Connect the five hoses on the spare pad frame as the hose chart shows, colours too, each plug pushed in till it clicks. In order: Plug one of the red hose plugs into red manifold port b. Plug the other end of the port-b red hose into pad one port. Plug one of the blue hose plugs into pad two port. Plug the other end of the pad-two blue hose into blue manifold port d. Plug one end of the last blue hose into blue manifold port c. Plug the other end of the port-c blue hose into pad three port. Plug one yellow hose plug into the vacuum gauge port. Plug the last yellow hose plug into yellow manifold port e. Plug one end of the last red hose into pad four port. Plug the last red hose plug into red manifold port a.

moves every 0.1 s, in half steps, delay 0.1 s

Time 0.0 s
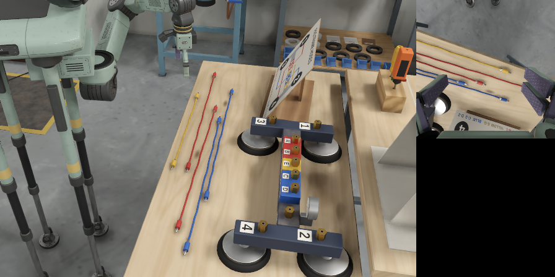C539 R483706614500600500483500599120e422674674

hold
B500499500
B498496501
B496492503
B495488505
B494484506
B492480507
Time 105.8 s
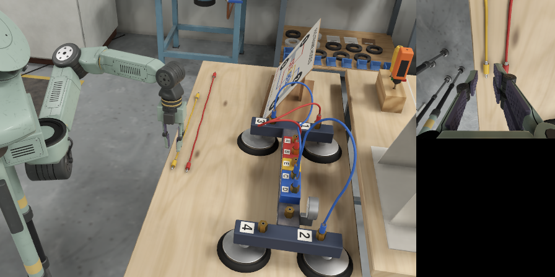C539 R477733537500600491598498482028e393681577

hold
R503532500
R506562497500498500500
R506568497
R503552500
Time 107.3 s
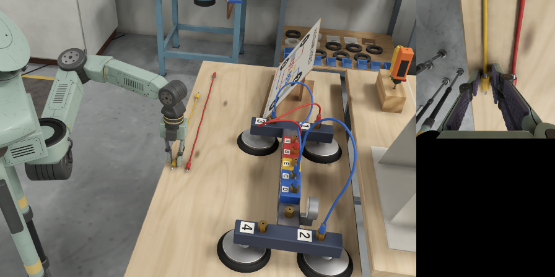C539 R478748536500600492598499483015e395686578

hold
hold
hold
hold
hold
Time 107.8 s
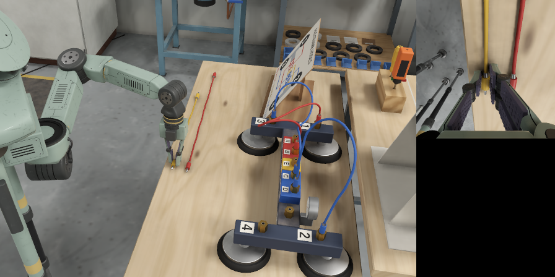C539 R478748536500600492598499483014e395686578

R501468496499500499500e497496500
R502438489498504496500
R510440469497514489500
R518464446492524482500
R522478436489530479500
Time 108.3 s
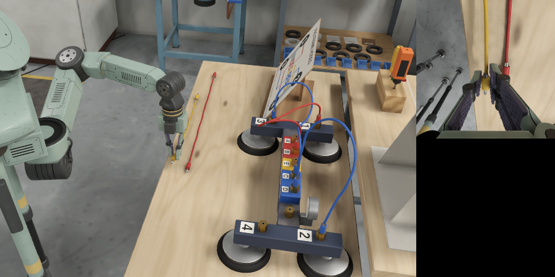C539 R479739533504599490597494478014e395684578

R522480436489530479500
R522480433491530478500
R520480434491528478500
R522480436492528476500
R522480436492528476500
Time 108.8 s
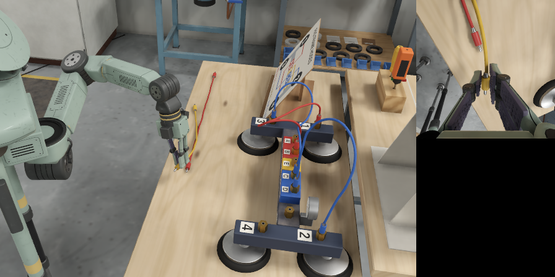C539 R484733516519596479585474455014e399689579

R522480436495528476500e530526503
R522480436495528476500
R522480436496528475500
R522480436496526472500
R520480434496526472500
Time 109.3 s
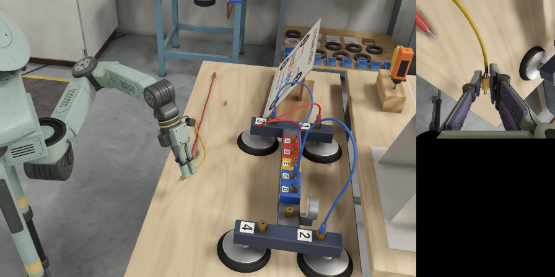C539 R490727497534588467560453436014e409695579

R520480434499526472500
R520478434499526472500
R522478436500524470500
R522480436500522470500
R520480434502522469500
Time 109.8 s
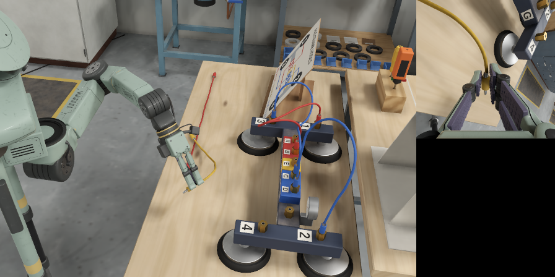C539 R495722481545579458533441426014e416697578

R522478436502522469500
R522478436503522467500
R520480437503520467500
R522480441503520467500
R528480452505518469500
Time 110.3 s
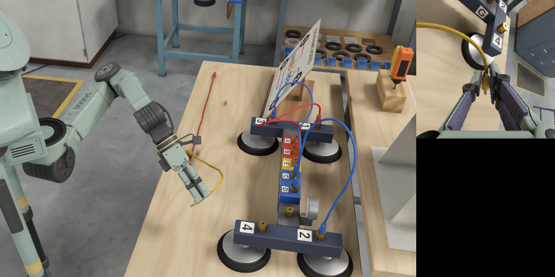C539 R501717464557565450501438421014e427696574

R534482463506518467500
R542482476507516466500
R548484490507514466500
R554484504507514466500
R561486513509514464500
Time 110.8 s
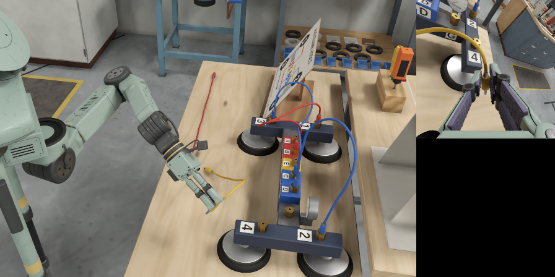C539 R510712455566550443471447420014e434698571

R564486522509512464500
R563488523507510466500
R565486525509508464500
R565486525510508466500
R566486523511506464500e507518498
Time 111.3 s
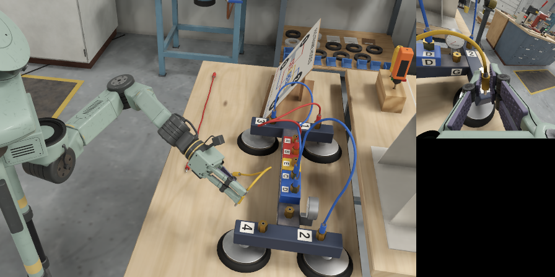C539 R527708459572532439448467421014e435706572

R566486523510506463500e508516497
R564488522509506464500
R567490519510504466500
R564502502508502474500
R562518484505502483500
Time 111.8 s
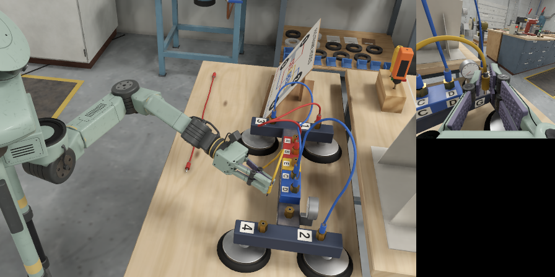C539 R547705465576512436437495423014e440712569

R556526470
R547528467e545534466
R526518478500498500500e529518478
Re508508491
R500500500
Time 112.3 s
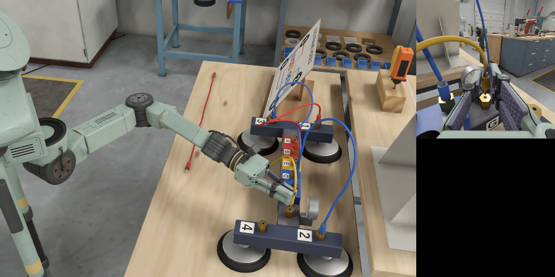C539 R558711459576509436436500423014e449718562

hold
hold
hold
hold
hold
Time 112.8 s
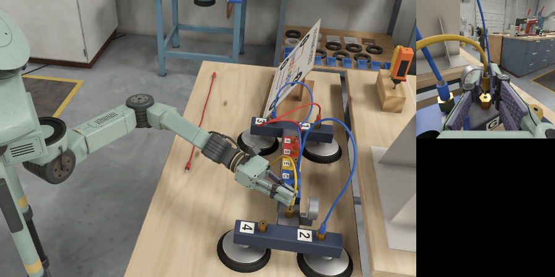C539 R558711459577509436436499423014e449718562

hold
R500506500
R500514500497500500500
R500516500
R500514500
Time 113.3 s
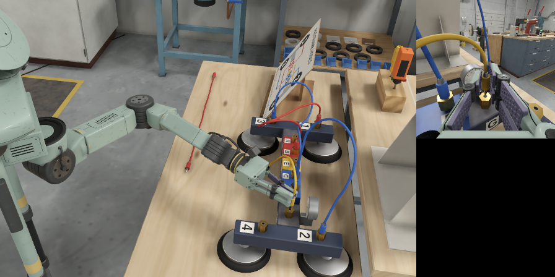C539 R558713459577508436436499423014e449722562

R499514499
R500516500
R501514499
hold
hold
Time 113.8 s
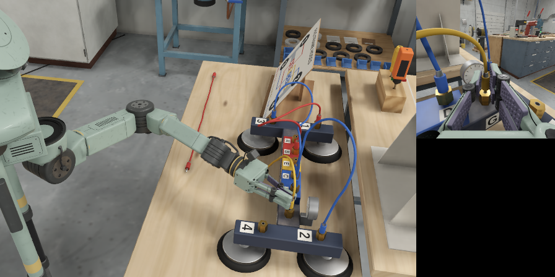C539 R558714459577507436436499423014e449724562

hold
R501512499501500501500
R501518499
R501526499
R503532497502500504500
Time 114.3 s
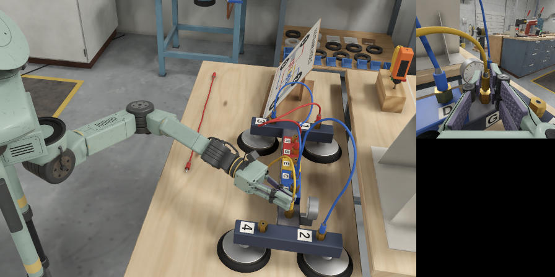C539 R558715459577507436436499423014e449725562

R503538497
R503540497
R503536497504500507500
hold
hold
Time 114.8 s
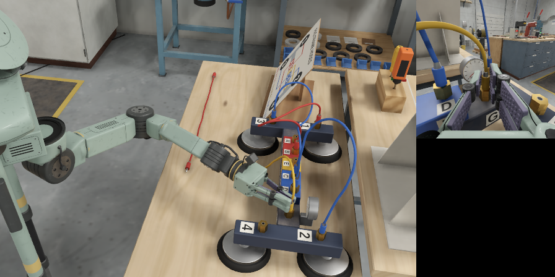C539 R558718459577506436436499423014e448729561

hold
R501512499
R501498499503500506500e504468504
R500494500
hold
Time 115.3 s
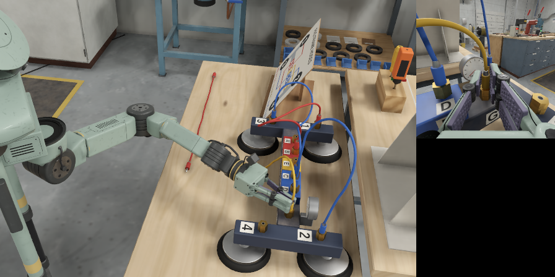C539 R558718459577508436436499423013e449727562

hold
hold
R500498500500500500500
hold
hold
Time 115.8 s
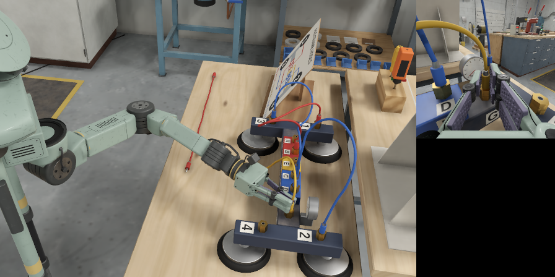C539 R558718459577509436436499423013e449725562

hold
R499498501500500500515
hold
R500502500
hold
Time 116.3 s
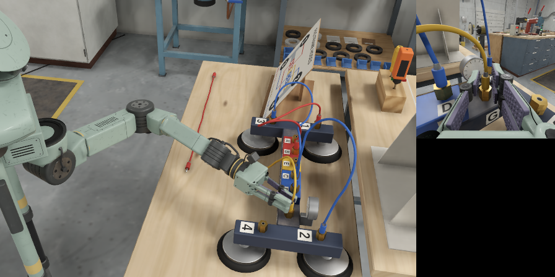C539 R558717459576509436436499423025e449724562

hold
hold
R468488522499500499500
R437476545
R420470548
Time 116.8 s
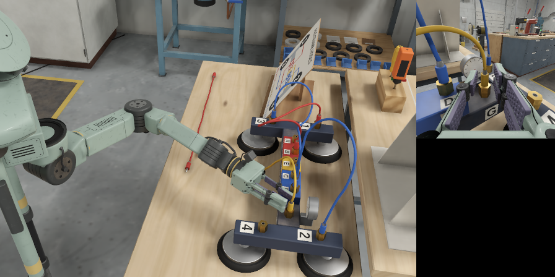C539 R554716462577508436436498423029e447725564

R415472533e429482544
R412474522e433486536
R414476516e435488532
R446484508
hold
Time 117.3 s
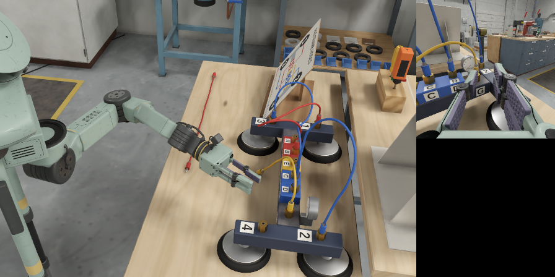C539 R532709470577508437436499423029e428723575

hold
hold
B500501500
B504506500
B509515500
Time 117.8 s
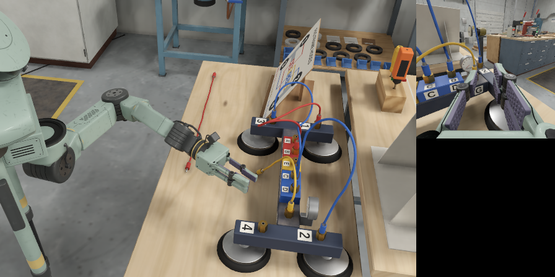C539 R531709470577508436436499423029e426722577

B514523500
B515525500
B512520500
B506510500
hold
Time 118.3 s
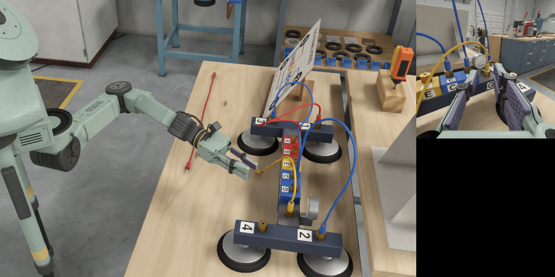C539 R532709483576508436436498423029e428722589

hold
hold
R499500501
hold
hold
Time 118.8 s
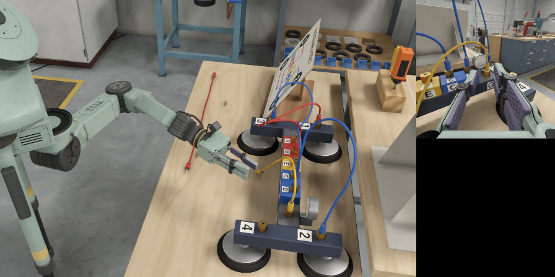C539 R532709482577508436436499423029e428722588

hold
R499508516509496511500
R498516534519494523500
R499518543524492527500
R500520541524492527500
R500524547525492526500e472372477
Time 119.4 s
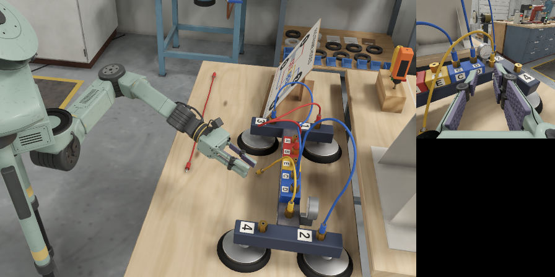C539 R532711487577525441439499421029e423702589

R499524551525492526500e478412480
R498526561525492526500e488474495
R497532568526494525500e493500502
R496538581528500520500e488510508
R496540592527504515500
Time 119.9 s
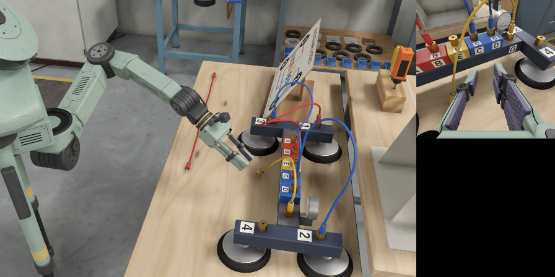C539 R532718502571554455444505417029e418685587

R496542598526508505500
R501546593524514498500
R519548559518514495500
R533550523513510495500
R527534503507504498500
